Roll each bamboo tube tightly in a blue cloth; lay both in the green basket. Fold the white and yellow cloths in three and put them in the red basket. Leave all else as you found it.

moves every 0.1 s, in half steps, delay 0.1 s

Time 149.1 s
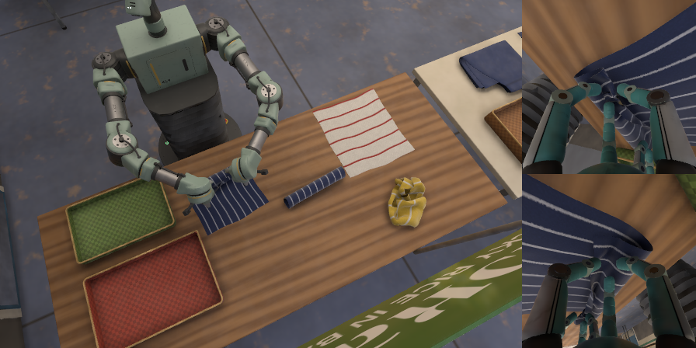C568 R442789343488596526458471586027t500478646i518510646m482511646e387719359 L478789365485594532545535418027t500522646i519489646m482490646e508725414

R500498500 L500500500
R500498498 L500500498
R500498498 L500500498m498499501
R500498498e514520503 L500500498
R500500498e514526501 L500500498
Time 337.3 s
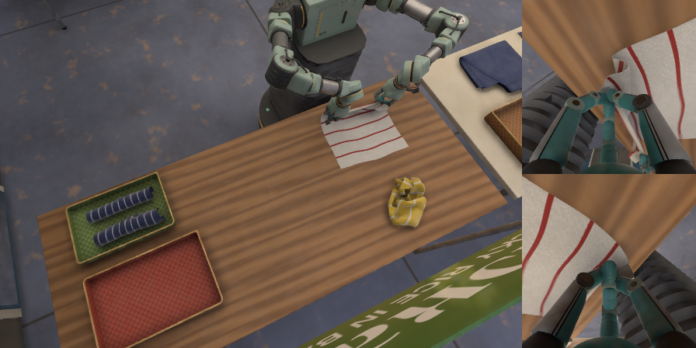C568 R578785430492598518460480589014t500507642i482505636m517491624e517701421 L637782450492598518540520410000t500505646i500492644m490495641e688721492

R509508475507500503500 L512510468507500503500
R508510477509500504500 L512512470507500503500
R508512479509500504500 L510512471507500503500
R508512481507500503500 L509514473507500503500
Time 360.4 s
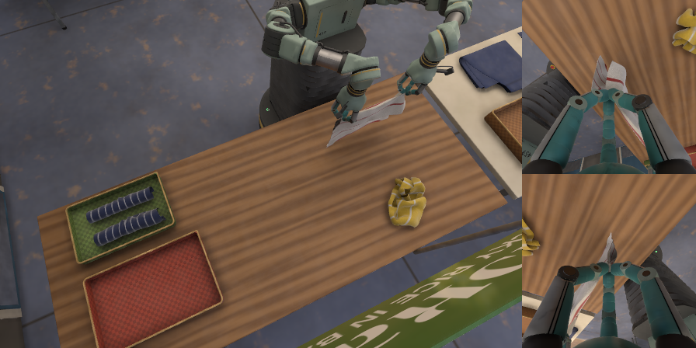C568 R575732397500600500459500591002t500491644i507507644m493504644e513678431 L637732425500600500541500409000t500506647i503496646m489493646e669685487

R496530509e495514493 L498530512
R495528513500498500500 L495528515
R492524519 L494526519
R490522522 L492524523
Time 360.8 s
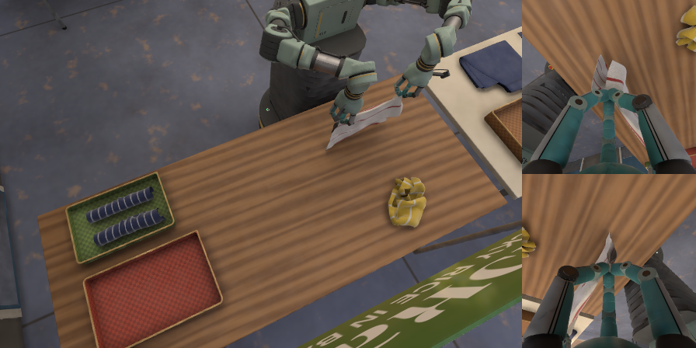C568 R574737398500600500459500591002t500491644i507507644m493504644e511680430 L637737426500600500541500409000t500506647i503496646m489493646e672689487

R489522526 L489524526
R489522528 L487522528
R489522528 L489522528
R489524528 L490522529
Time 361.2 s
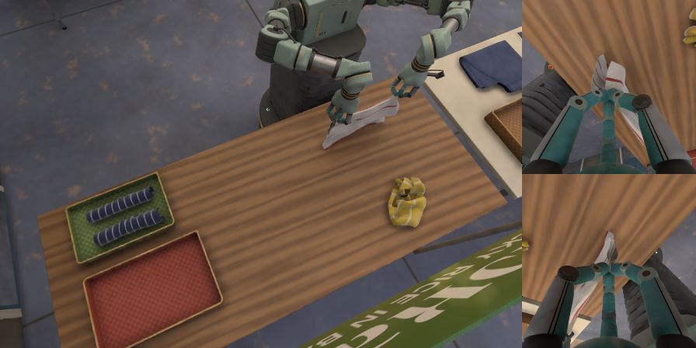C568 R572741401500600500458500591002t500491644i507507644m493504644e508681430 L635741429500600499541500409000t500506647i503496646m489493646e675691488

R489524526 L490524529
R489524526 L489524526
R489524524 L489524524
R489524524 L489524524
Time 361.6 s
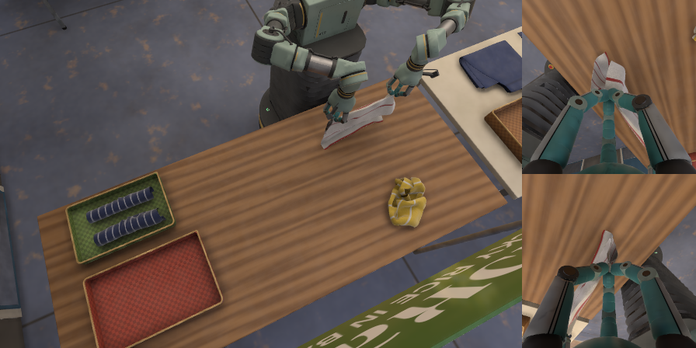C568 R571745405500600500459500591002t500491644i507507644m493504644e504683430 L634745433500600499541499409000t500506647i503496646m489493646e677694488

R491524525 L489524524
R491524525 L491526525
R491524525 L491524525
R491524525 L491524525e511528498
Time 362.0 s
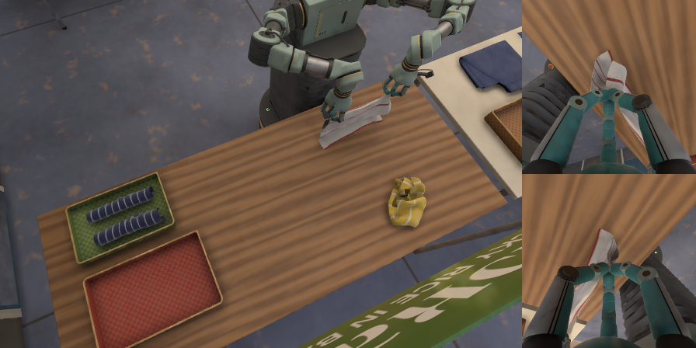C568 R569750408500600500459500591002t500491644i507507644m493504644e502684430 L632750436500600499541500409000t500506647i503496646m489493646e679697489

R489524524 L491524525
R489524524 L491526525
R489524524 L489524524
R489524524e492508499 L489524526
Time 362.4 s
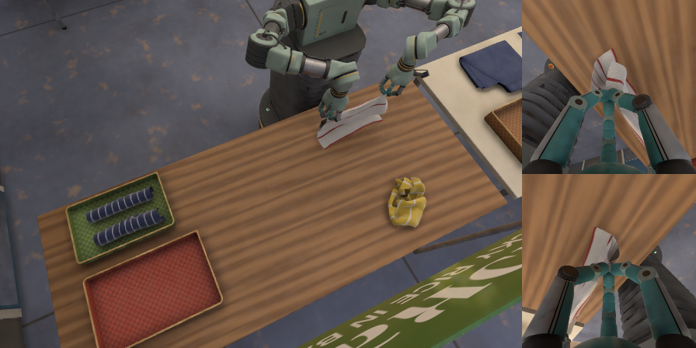C568 R568754412500600500459500591002t500491644i507507644m493504644e500686429 L631754440500600499541500409000t500506647i503496646m489493646e681700489

R489524524 L489524526
R491522527 L489524526
R491522527 L491524527
R491524527 L491524525
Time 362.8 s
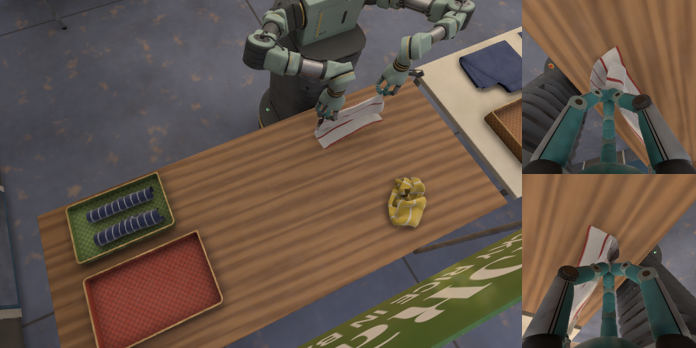C568 R566758415500600500459500591002t500491644i507507644m493504644e498687430 L629758443500600499541499409000t500506647i503496646m489493646e682703489

R489524524 L491524525
R489524524 L489524524
R489524524 L489524524
R489524524 L489522526
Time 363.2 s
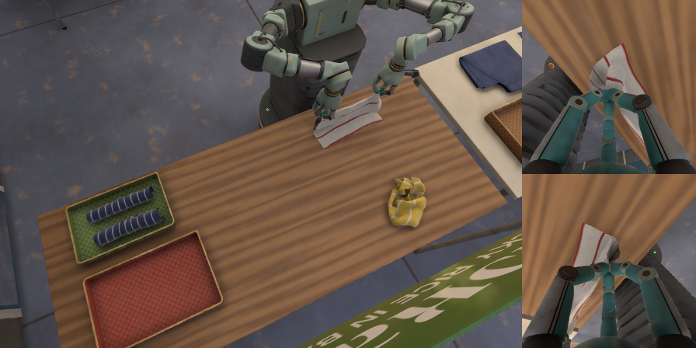C568 R565762419500600500459500591002t500491644i507507644m493504644e496689429 L628762447500600499541500409000t500506647i503496646m489493646e684706490

R491522525 L489520524
R492518521 L492518523
R492514519 L492516519
R493510513 L495512513
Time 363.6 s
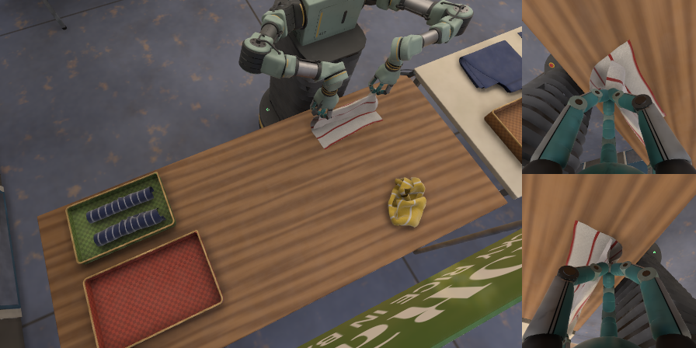C568 R563766422500600500459500591002t500491644i507507644m493504644e495691429 L626765450500600499541500409000t500506647i503496646m489493646e684709490

R496506511
L499502506
hold
hold
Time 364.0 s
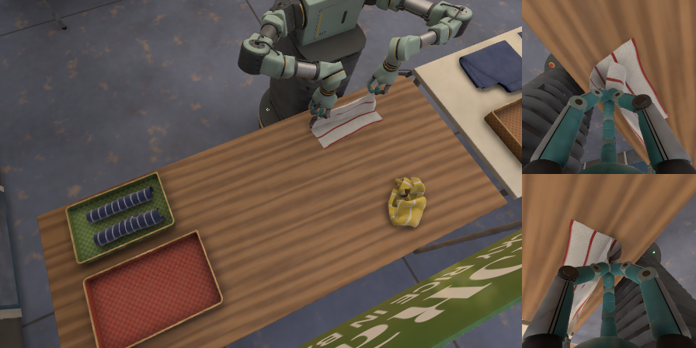C568 R562768424500600500459500591002t500491644i507507644m493504644e494692429 L625768452500600499541500409000t500506647i503496646m489493646e685710490

hold
hold
hold
R499498508 L496498509
R495498515500498500500 L492498519500498500500
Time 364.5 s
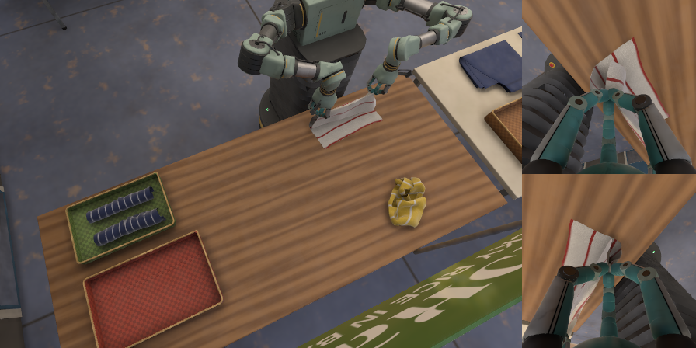C568 R562768424500600500459500591002t500491644i507507644m493504644e494692429 L625768452500600500541500409000t500506647i503496646m489493646e685711490

R492498523500494500500 L488498530500496500500
R490498529500492500500 L485498536500494500500
R491500525500490500500 L484498540500494500500
R494504519500492500500 L487500538502494500500
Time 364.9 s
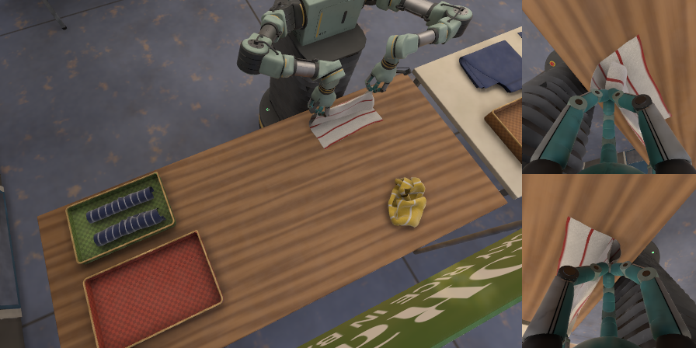C568 R561768426500600500457500590002t500491644i507507644m493504644e493692429 L624768455500600500542500409000t500506647i503496646m489493646e685711490

R498514510 L490500531502494500500
R501522504 L492502523502492500500
R504528501 L495508515
R505526497 L499514508
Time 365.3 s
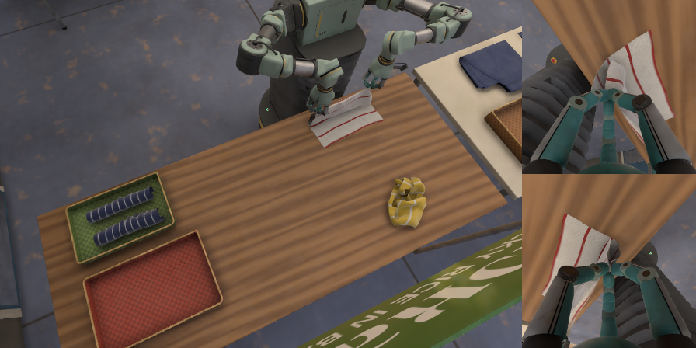C568 R561770428501600500453500589002t500491644i507507644m493504644e492693429 L622768460500600500545500411000t500506647i503496646m489493646e685712490

R507524493 L502522502
R508522489 L504528499
R511520486 L507530495
R512518482 L510528492
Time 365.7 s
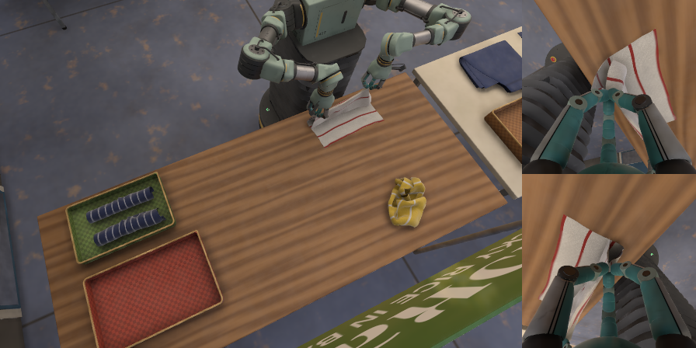C568 R561774427500600500453500588002t500491644i507507644m493504644e494696427 L622771461500600500547500412000t500506647i503496646m489493646e685714490

R512518478 L511524486
R512518478 L514522482
R512518478 L514520478
R512518478 L515520476
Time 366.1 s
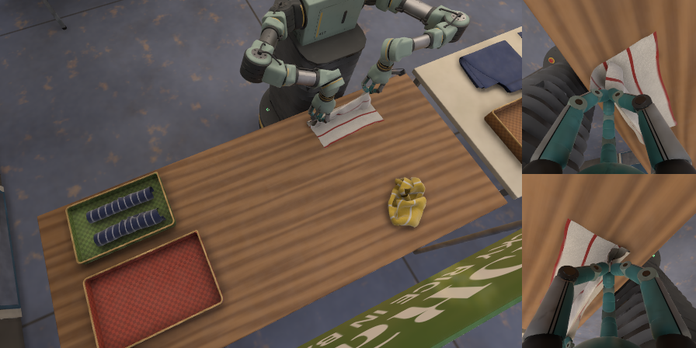C568 R563778424500600500453500589002t500491644i507507644m493504644e496699426 L623776459500600501547501412000t500506647i503496646m489493646e686717490

R512516478 L515520474
R512518480e522510492 L515520476
R512516480e522510492 L515520476
R512518482 L512520478
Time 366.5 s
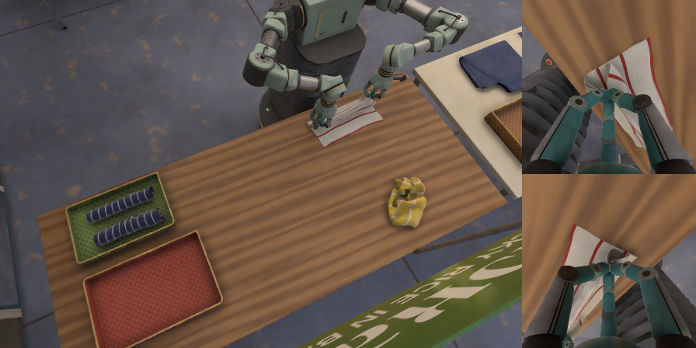C568 R565781420500600500453500588002t500491644i507507644m493504644e498701424 L625779454500600501547501412000t500506647i503496646m489493646e686719490

R512516482 L512520480
R512518482 L512520480
R512516480 L514518480
R514516480 L514518478
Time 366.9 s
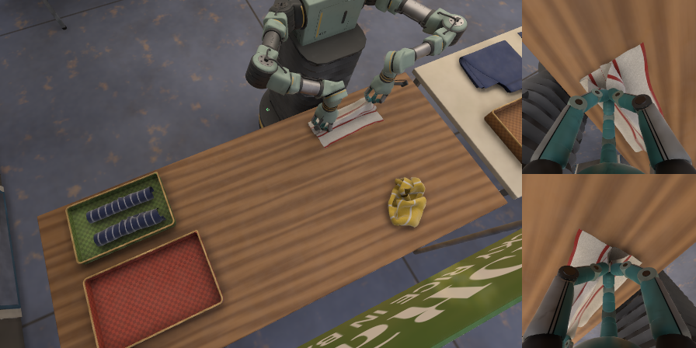C568 R567784417500600500453500589002t500491644i507507644m493504644e500703423 L627783451500600501547501412000t500506647i503496646m489493646e686721489

R514516480 L514518478
R514516480 L514520478
R512516480 L514520478
R512516482 L514518478
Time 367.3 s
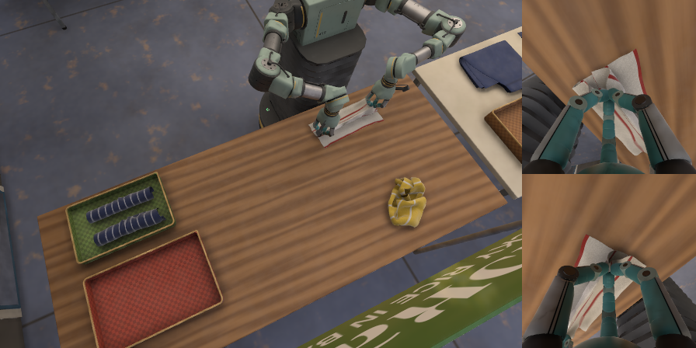C568 R569787413500600500453500588002t500491644i507507644m493504644e503705422 L630786447500600501547501412000t500506647i503496646m489493646e686722489

R512516480 L514518478
R512516480 L514516478
R512516480 L514518478
R512514480 L514518478
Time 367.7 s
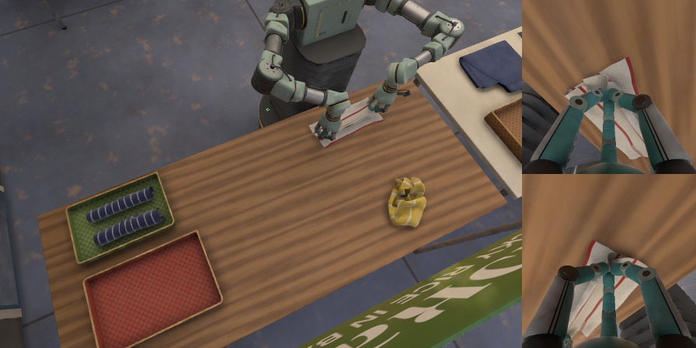C568 R571790410500600500453500588002t500491644i507507644m493504644e505708421 L632789443500600501547501412000t500506647i503496646m489493646e685724488

R512514478 L514518478
R512514478 L512516478
R512514480 L512514478
R509510483 L512512480
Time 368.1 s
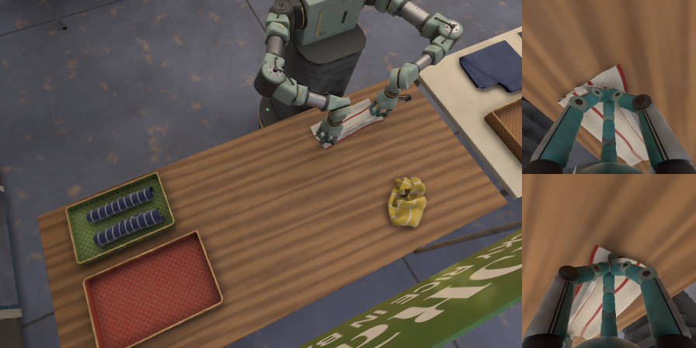C568 R573793406500600500453500589002t500491644i507507644m493504644e508710420 L634792439500600501547501412000t500506647i503496646m489493646e684726488

R509508487 L509510485
R506506491 L508508489
hold
hold
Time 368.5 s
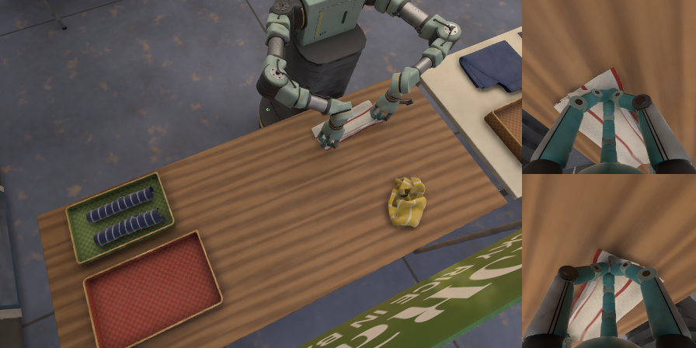C568 R575795404500600500453500588002t500491644i507507644m493504644e510712420 L635795436500600501547501412000t500506647i503496646m489493646e684727487

R500498500
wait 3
Rm515492490 Li481514484m519512487
Rt500504497i493493494m508496494 Lt500491493i489508490m512507492
Rt500491501i506501500m494504500 Lt500509498i507498497m498499498
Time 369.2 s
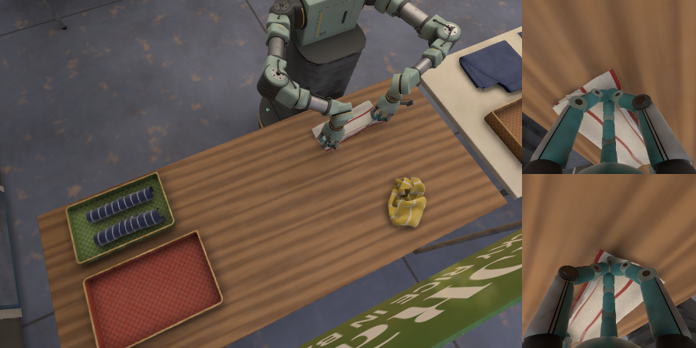C568 R575795403500600500453500588002t500491644i507507644m493504644e510712419 L636795436500600500547500412000t500506647i503496646m489493646e684727487

Rt500483503i516507503m484509503 Lt500518500i519491500m488494501
Rt500482504i518509504m482511504 Lt500520501i521489502m486492502
Rt500489502i513507503m487508503 Lt500515501i517491502
Rm495503501 Lt500507500i507496501m495497501
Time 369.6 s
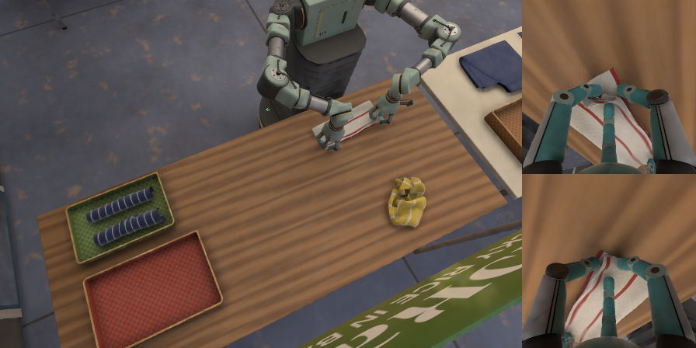C568 R575795403500600500453500588034t500474647i521512646m479512646e510712419 L636795436500600500547500412032t500524647i520488646m478488646e684727487

Lt500502500
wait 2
R500496502500498502500
L502498502
R500496500
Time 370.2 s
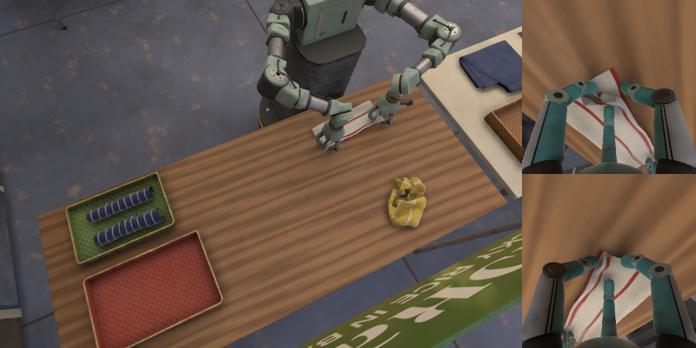C568 R575795403500600500453500588040t500472647i524514647m476514647e510712419 L636795436500600500547500412040t500528647i524486647m476486647e684727487

L502498500498498500500
R498498500
L502496502
hold
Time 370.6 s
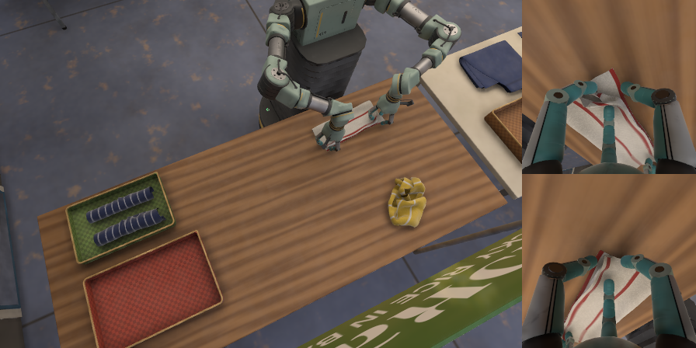C568 R575795403500600500453500588040t500472647i524514647m476514647e510712419 L636795436500600500547500412040t500528647i524486647m476486647e684727487

hold
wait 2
R502492502 L500494502
R505488505 L498490500
R511480508 L494482499
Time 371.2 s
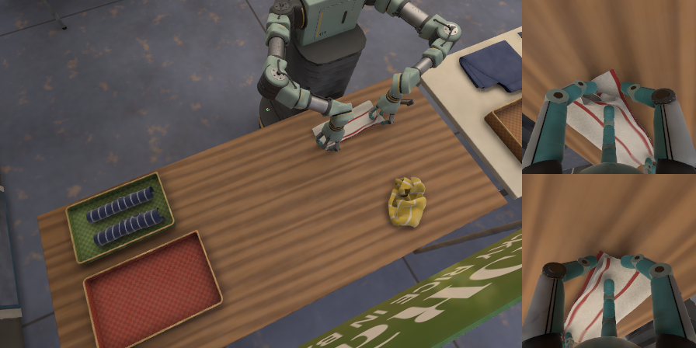C568 R574795403500600500453500588040t500472647i524514647m476514647e510712419 L636795436500600500548500412040t500528647i524486647m476486647e684727487

R514474511 L490474498
R516470511 L490470500500502498500
R516470511 L490470500
R515474509 L492476500
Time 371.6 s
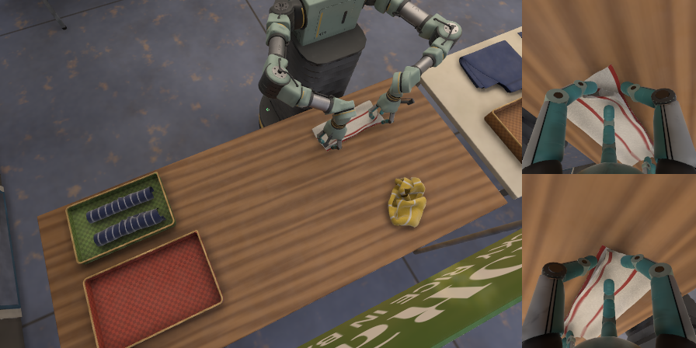C568 R576792404500600500453500588040t500472647i524514647m476514647e511710420 L635792435500600500548500412040t500528647i524486647m476486647e683725487

R511480508 L494480501
R507486505
L498492502
hold
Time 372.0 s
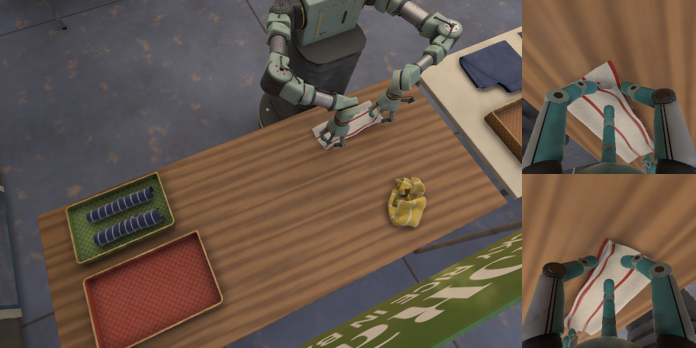C568 R578789405500600500453500588040t500472647i524514647m476514647e513708420 L634789435501600500547499412040t500528647i524486647m476486647e682723486

hold
hold
R500500502 L494498501
R501502504 L485500501
R501504504 L478502500
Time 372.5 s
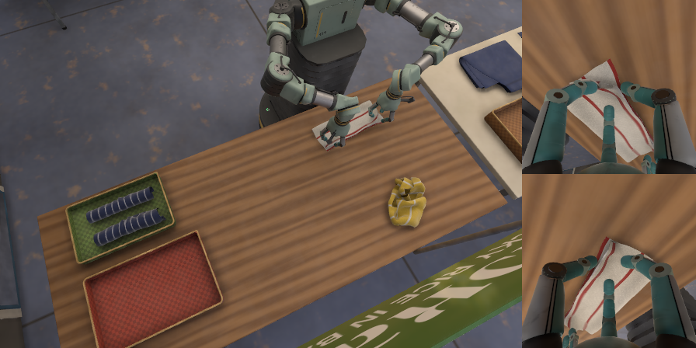C568 R578788405500600500453500588040t500472647i524514647m476514647e513708420 L634789435501600500547500412040t500528647i524486647m476486647e682723486

R503506505 L473506501500500502500
R503508505 L473508501
R503508507 L475508501
R503508507 L482510501
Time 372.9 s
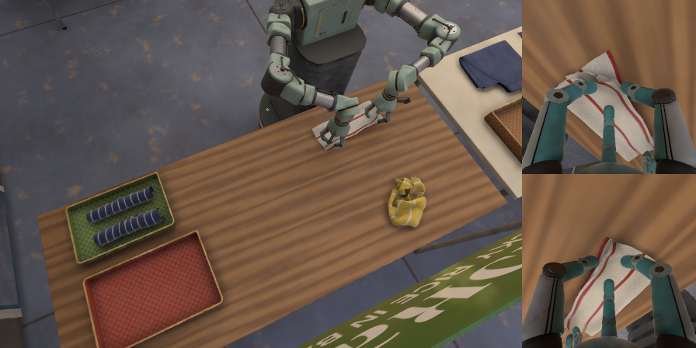C568 R579790405500600500453500588040t500472647i524514647m476514647e513709420 L630790435500600500547500412040t500528647i524486647m476486647e680724484

R503508507498500498500 L485510501
R503510505 L493512503
R503510505 L498514502
R501510504 L506516503
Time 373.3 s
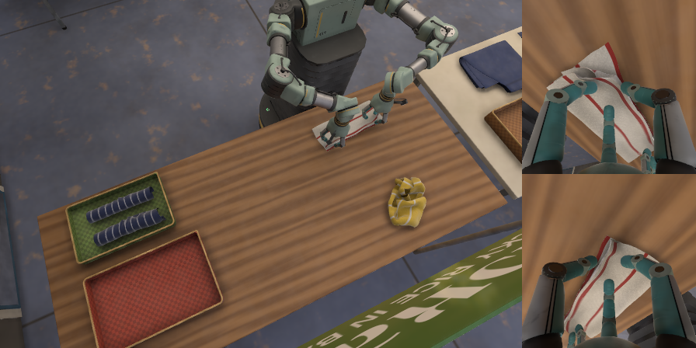C568 R579791406500600500453500588040t500472647i524514647m476514647e514710419 L628791434500600500547500412040t500528647i524486647m476486647e679725483

R501510504 L512518502
R501510504 L517514505
R502510502 L521510506
R502508502 L521506506
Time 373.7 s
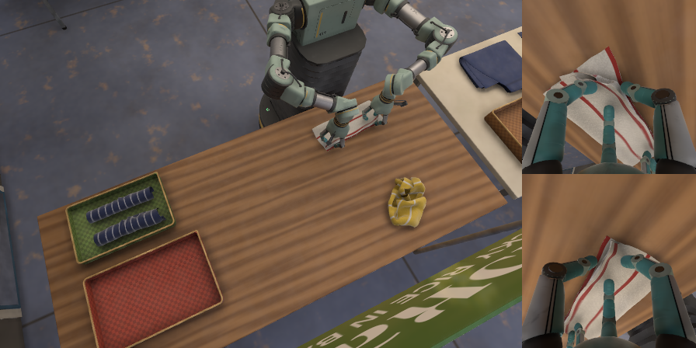C568 R580794406501600500453501588040t500472647i524514647m476514647e514711419 L629795435500600500547500412040t500528647i524486647m476486647e679727483

R500508502 L521504506
R500506502 L517502505
R498504502 L513500505
hold
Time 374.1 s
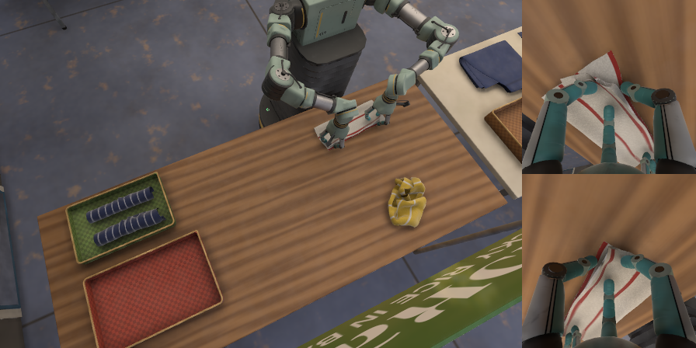C568 R580795406501600499453501588040t500472647i524514647m476514647e514712419 L633796435500600500547500412040t500528647i524486647m476486647e681728485

hold
L502498502
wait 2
R500498502 Li501501500
R500500502 L500500502
R500504502 L500502502
R500504502 L500504502
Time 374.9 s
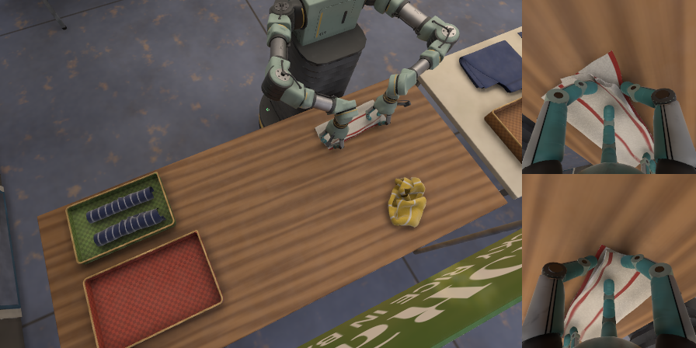C568 R579796406501600499453501588040t500472647i524514647m476514647e514713419 L633796435500600500547500412040t500528647i524486647m476486647e682728486

R500504502 L500504502
R502504502
Li501500500
L500502502
